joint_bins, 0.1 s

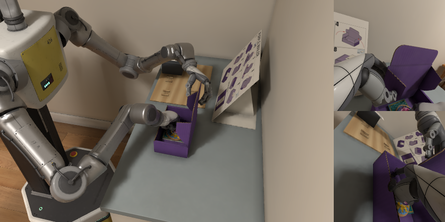R joints 45 33 -59 112 36 -60 18, 601 19 810, 18 3 -98, 50 86 11, 0, tips 26 81 106, 31 118 131, 6 44 68, -11 40 64. L joints 33 24 -10 106 58 -70 44, 686 96 944, -8 -78 -61, -99 15 -6, 30, tips 15 -30 133, 25 -74 135, 6 -77 135, -11 -75 131. Torso joints 664. Base. Camera 773 -782 1689, -17 72 -68, 97 22 -1

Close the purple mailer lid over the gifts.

128 128 128 128 128 128 128 0 128 129 127 128 128 128 128 128 128 128 128 128 129 127 127 128 127 128 129 68 128 129 128 128 128 128 128 128 128 128 129 128 128 128 128 128
